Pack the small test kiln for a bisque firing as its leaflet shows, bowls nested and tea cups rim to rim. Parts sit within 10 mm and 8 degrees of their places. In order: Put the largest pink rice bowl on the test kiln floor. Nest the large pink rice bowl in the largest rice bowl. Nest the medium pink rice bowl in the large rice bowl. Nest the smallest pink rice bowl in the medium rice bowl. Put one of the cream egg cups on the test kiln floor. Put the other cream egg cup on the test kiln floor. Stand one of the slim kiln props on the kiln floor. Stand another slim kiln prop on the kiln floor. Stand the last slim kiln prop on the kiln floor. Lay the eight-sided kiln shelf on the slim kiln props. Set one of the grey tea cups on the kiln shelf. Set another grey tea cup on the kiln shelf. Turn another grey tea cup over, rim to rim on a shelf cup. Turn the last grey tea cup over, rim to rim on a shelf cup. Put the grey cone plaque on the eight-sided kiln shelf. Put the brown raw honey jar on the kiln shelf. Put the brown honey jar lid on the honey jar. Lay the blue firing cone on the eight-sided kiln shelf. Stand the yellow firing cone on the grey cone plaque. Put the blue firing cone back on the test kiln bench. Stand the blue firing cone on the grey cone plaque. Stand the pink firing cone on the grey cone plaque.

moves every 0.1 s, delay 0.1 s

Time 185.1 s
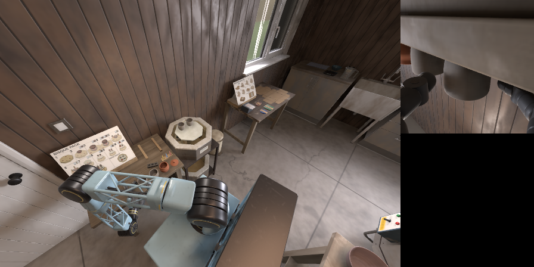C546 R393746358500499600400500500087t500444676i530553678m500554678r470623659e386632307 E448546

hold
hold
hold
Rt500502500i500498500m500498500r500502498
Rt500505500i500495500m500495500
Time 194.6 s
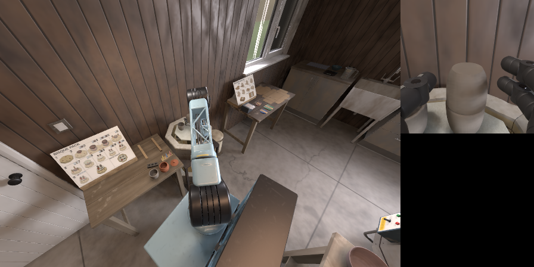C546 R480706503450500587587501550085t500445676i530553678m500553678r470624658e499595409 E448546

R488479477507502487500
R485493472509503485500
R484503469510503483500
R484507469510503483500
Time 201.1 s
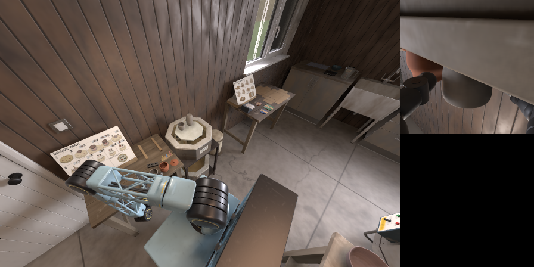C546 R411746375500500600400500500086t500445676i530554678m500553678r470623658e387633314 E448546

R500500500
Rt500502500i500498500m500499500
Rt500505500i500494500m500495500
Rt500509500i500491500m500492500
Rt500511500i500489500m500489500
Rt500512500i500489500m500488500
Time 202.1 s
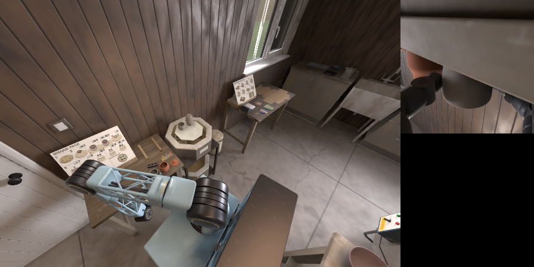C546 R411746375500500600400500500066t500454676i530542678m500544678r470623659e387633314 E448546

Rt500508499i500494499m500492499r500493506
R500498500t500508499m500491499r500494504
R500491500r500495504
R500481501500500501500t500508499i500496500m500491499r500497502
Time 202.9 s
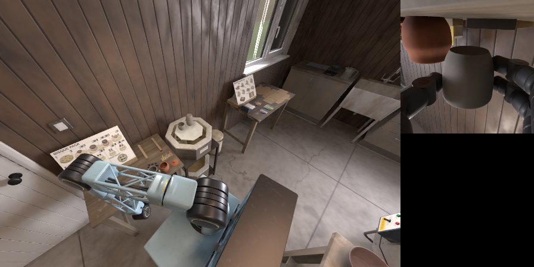C546 R412734377501501600400496501063t500457676i530538678m500543678r470608670e388620316 E448546

R507457523501505517500
R508465525502506519500
R509474525502506520500
R508478525502506520500
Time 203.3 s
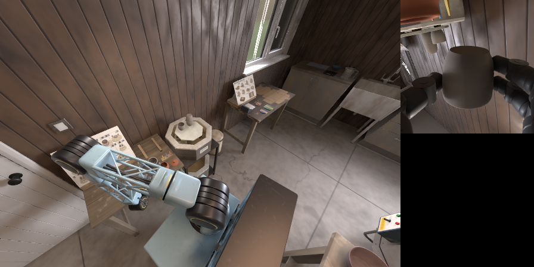C546 R415716385507500600404474507063t500457676i530538678m500543678r470606672e392602323 E448546

R508482525503505519500
R508485525503505519500
R508488525503506519500
R508489525503506519500
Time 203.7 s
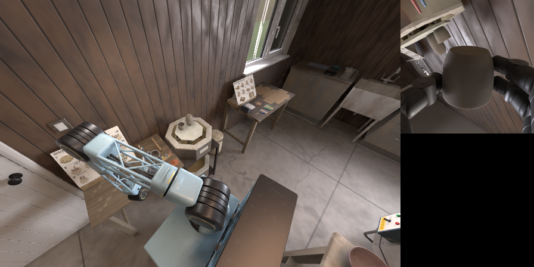C546 R418709395514500599416448512063t500456676i530538678m500543678r470606672e397593331 E448546

R508490525504505519500
R509492525504505519500
R509493525505505519500e513492522
R508493525505505518500
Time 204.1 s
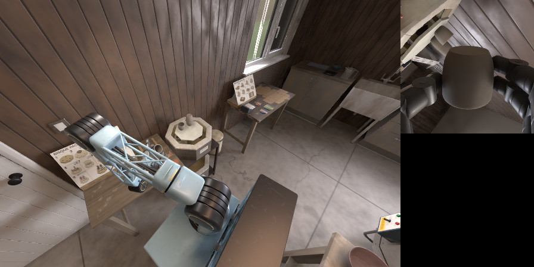C546 R422705405522500598434426515063t500456676i530538678m500543678r470606672e402589339 E448546

R508495525505505518500
R508496524505505519500
R509497524506506519500
R508497525506506518500
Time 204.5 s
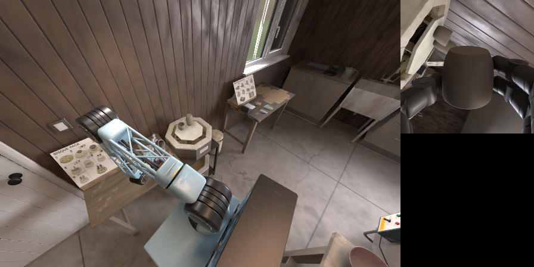C546 R425702416529500596457411513063t500456676i530538678m500543678r470606672e407587347 E448546

R508498525506505518500
R508498525507505518500
R509498525507505518500
R508499525507505518500
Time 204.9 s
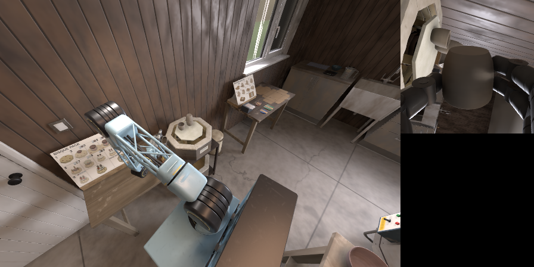C546 R429702426537500593482402507063t500456676i530538678m500543678r470606672e411586354 E448546

R508499525508505518500
R508500525508505518500
R508500525509505517500
R508500525509505517500
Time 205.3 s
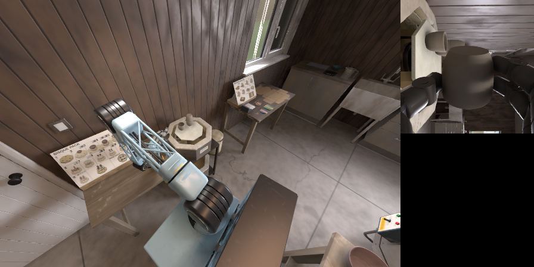C546 R432702436544500590508400496063t500456676i530538678m500543678r470606672e416587360 E448546

R508500524509505517500
R508500525509505517500
R509500525510505517500
R509500525510505517500
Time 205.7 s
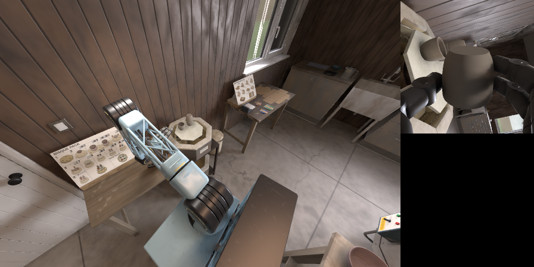C546 R436702446551500586531407482063t500456676i530538678m500543678r470606672e420589366 E448546

R508500525510505516500
R508500525511505516500
R508500525511505516500
R508500524511505516500
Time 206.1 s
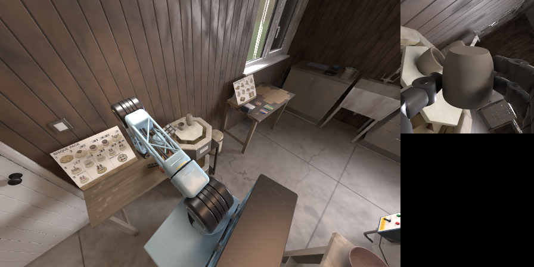C546 R439702456557500582549420465063t500456676i530538678m500543678r470606672e424592372 E448546

R509500524512505515500
R508500525512505515500
R508500525512505515500
R508499525513505515500
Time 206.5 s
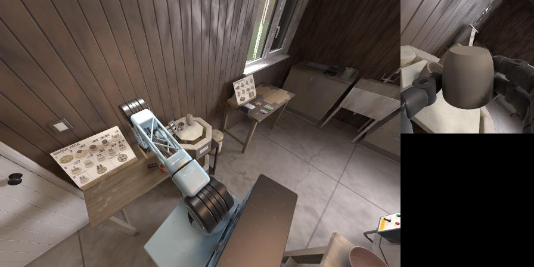C546 R443702466564500577562440449063t500456676i530538678m500543678r470606672e428596377 E448546

R509500524513505514500
R509500525513505514500
R508500525513505514500
R509500525514505514500
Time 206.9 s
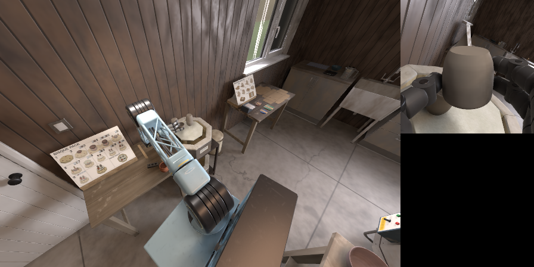C546 R446702476569500572567464435063t500456676i530538678m500543678r470606672e432601382 E448546

R508501524513505513500
R508500523513504512500
R506499518511503509500
R505500512508502506500
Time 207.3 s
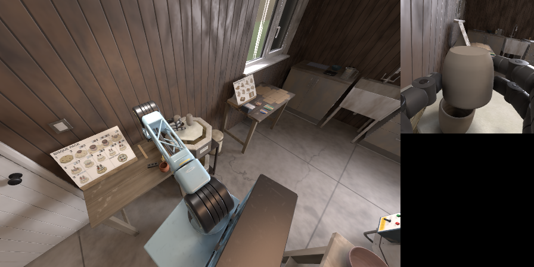C546 R450703486575500566566490426063t500456676i530538678m500543678r470606672e435607387 E448546

R502499506504501503500
R501499502
hold
hold
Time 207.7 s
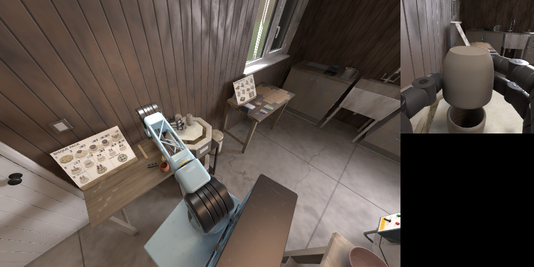C546 R451703490576499565565500424063t500456676i530538678m500543678r470606672e436609388 E448546

R506509504500500501500
R512519507
R512527507
R506527504501500500500
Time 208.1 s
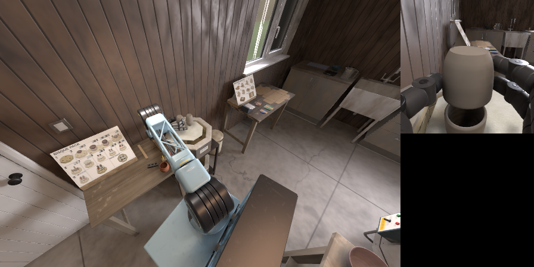C546 R454708491576500565565500424063t500456676i530538678m500543678r470606672e437612389 E448546

R502522501
R501515500
R500507500
hold
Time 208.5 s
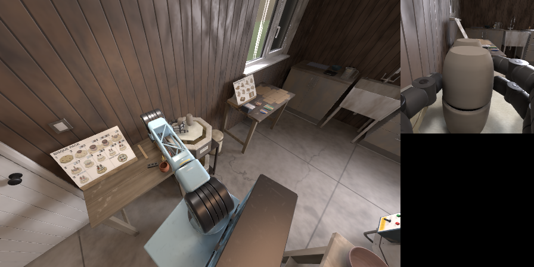C546 R455716492577499564564501423063t500456676i530538678m500543678r470606672e438621391 E448546

hold
hold
Rt500506499i500497499m500494499
Rt500502500i500499500m500498500r500501500
Rt500499500i500501500m500501500
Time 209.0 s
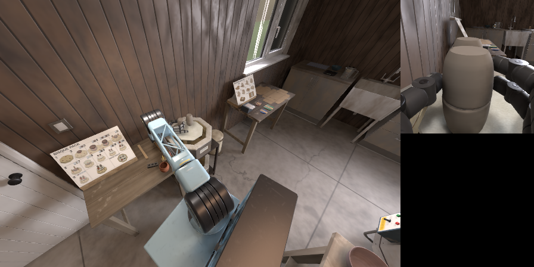C546 R455716492576500565565501424063t500456676i530538678m500543678r470606672e438622391 E448546

hold
Rt500499500i500501500m500501500r500501500
Rt500499500i500501500m500501500
Rt500497500i500503500m500503500
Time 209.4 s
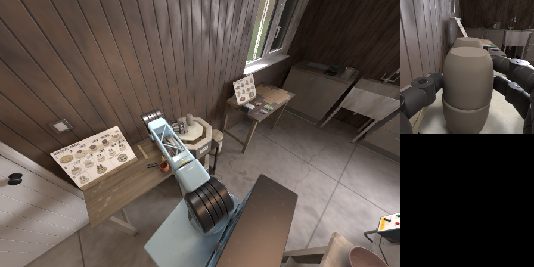C546 R455716492576500565565501424067t500455676i530540678m500545678r470607671e438622391 E448546

Rt500493500i500509500m500506500r500505496
Rt500491500i500512500m500508500r500512492
Rt500493500m500505500r500512491
Rt500496500i500505500r500512490
Rr500509493
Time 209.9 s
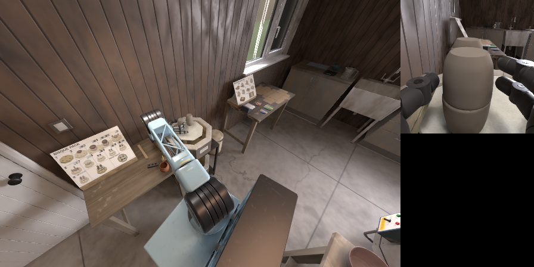C546 R455716492576500565565501424081t500448676i530550678m500551678r470615665e438622391 E448546

R499499499
R492494493r500503497
R484486486
R479472482r500501499
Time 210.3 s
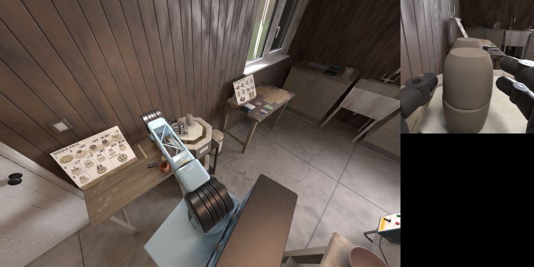C546 R454715491576500565565501424082t500446676i530551678m500552678r470624658e437621390 E448546

R480461483r500503497
R485460487r500503497
R489467490r500505496
R493481494
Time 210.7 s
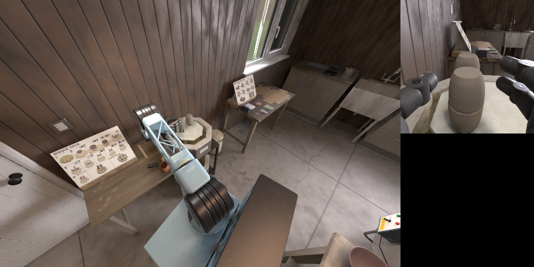C546 R446702485576500565565501424082t500446676i530551678m500552678r470620661e434608386 E448546

Rr500505496
Rr500504496
Rr500502498
Ri500501500
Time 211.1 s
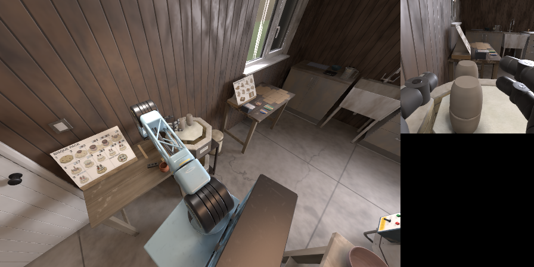C546 R444697483576500565565501424082t500446676i530551678m500552678r470624658e434604385 E448546

Rt500494502i500511501m500506501
Rt500484504i500531500m500518503
Rt500469502i500553492m500531501
Rt500467499i500554484m500530499
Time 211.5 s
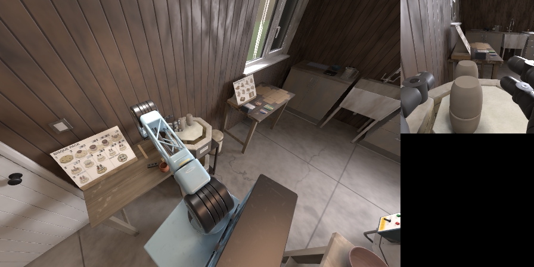C546 R444697483576500565565501424103t500437679i530571680m500563681r470625656e434604385 E448546

Rt500475497i500542480m500522497
Rt500488497i500521486
Rt500495498i500512491
hold
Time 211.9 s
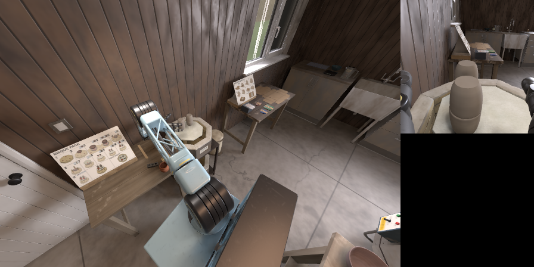C546 R444697483576500565565501424153t500409677i530620661m500590678r470625656e434604385 E448546

Rt500500499m500499500
R497497496498503502500t500504499m500495500
R494495491497506504500t500508500m500492500
R490496484495510507500t500510499m500490499
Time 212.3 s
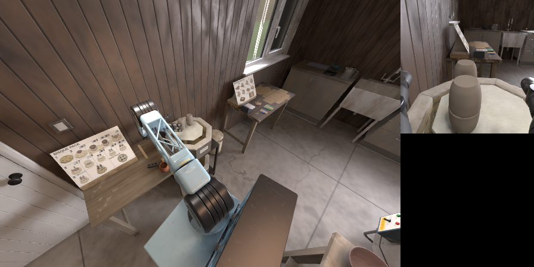C546 R444697482578502563563501422152t500411676i530624657m500587679r470625656e434603385 E448546

R489501480494514509500t500510499m500490499
R487505478493516510500t500509499m500490499
R487507477494516511500t500507500m500490500
R487508477495516511500t500506500m500489500
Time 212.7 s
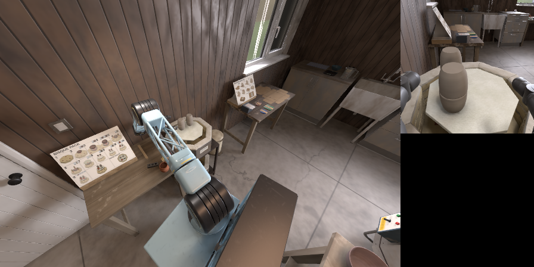C546 R439698474587517546547501412128t500423676i530624657m500573678r470625656e435602385 E448546

R488509477495516512500t500506500m500494500
R488510477495516512500t500507500m500494500
R488509477496516512500t500508500m500496501
R487510477497516512500t500500501m500495500r500499501
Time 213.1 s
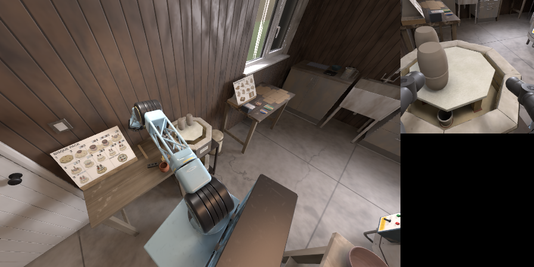C546 R434702464591534525526501404112t500430676i530624657m500565678r470625656e437603387 E448546

R488511478498516513500t500506501i500496504m500483500r500495504
R488511478498516513500t500499500i500501500m500499500r500499500
R489510477499516513500t500503499r500501499
R489511476499516513500i500501499m500503500r500503498
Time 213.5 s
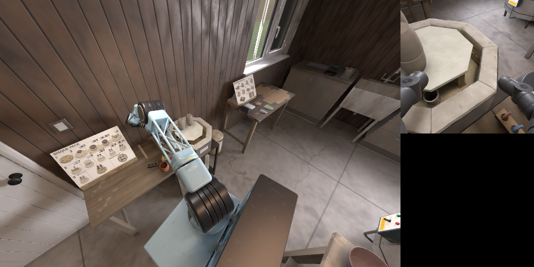C546 R428706454587550504505501400101t500432677i530624658m500556678r470622659e440604390 E448546

R489512477500516513500t500503499i500501499m500504500
R488512477501516513500
R489512477502516513500t500502500
R489511476502516513500
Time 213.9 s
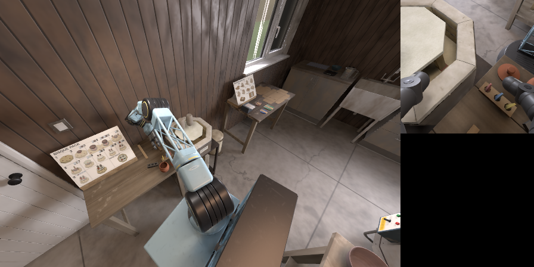C546 R423711444576564488483501401103t500435676i530623658m500561678r470625657e445602392 E448546

R489512476503517513500
R489512476503516512500
R489512476504516512500
R489512476505516512500
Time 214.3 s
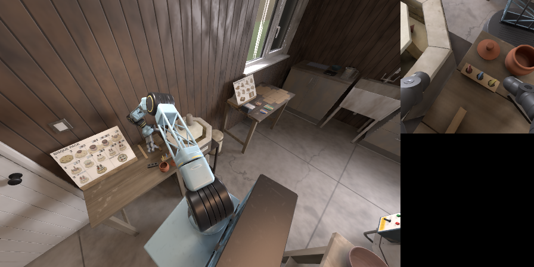C546 R418716434560576476462501408103t500436676i530623658m500562678r470625657e451597395 E448546

R490512476505516512500
R490513476506516512500e525481505
R490513476507516512500e530484508
R490513475507516511500e529485507
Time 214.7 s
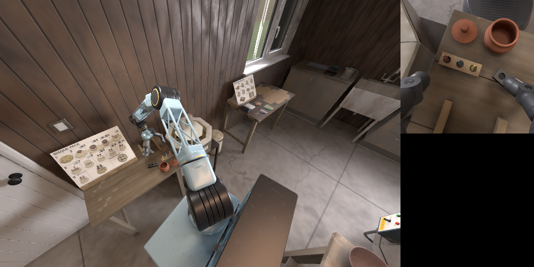C546 R413722424542586472442501418103t500436676i530623658m500562678r470625657e459589396 E448546

R490513475508516511500
R489513475508516510500
R489513475509516510500
R490513476509516509500
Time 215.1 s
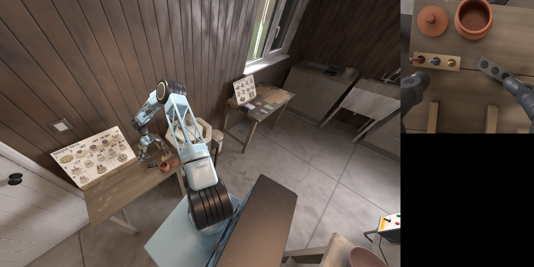C546 R408727414524594475425501433103t500436676i530623658m500562678r470625657e467583397 E448546

R490514476510515509500
R489514476510515508500
R490514476510515507500
R490515478511515506500
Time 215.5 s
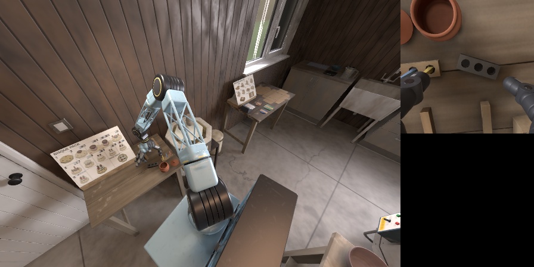C546 R404733405509599485412500452103t500436676i530623658m500562678r470625657e466574393 E448546

R491515480511514505500
R493513484509511504500
R496510491506508503500
R499506497
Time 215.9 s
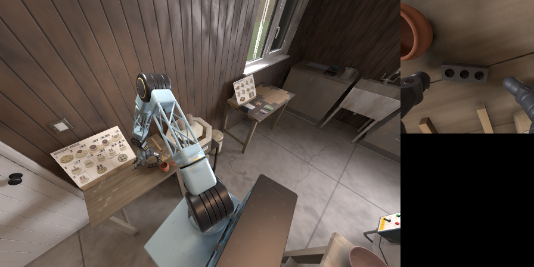C546 R401739398501600498405500469103t500436676i530623658m500562678r470625657e454568383 E448546

R500502499501501500500
hold
hold
R501508504
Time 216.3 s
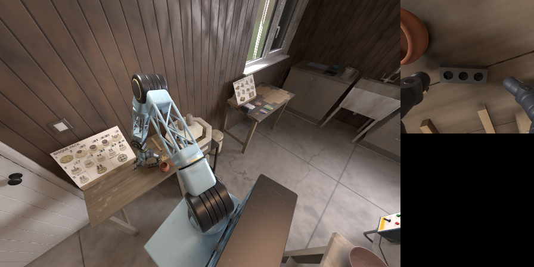C546 R400740398500600500404500471103t500436676i530623658m500562678r470625657e450568380 E448546

R501516509
R501524511
R500525510
R501522505
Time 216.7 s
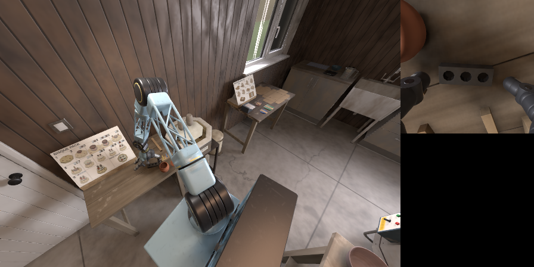C546 R400747401500600499404500471103t500436676i530623658m500562678r470625657e449573383 E448546

R500516502
R500508500
R500503500
hold
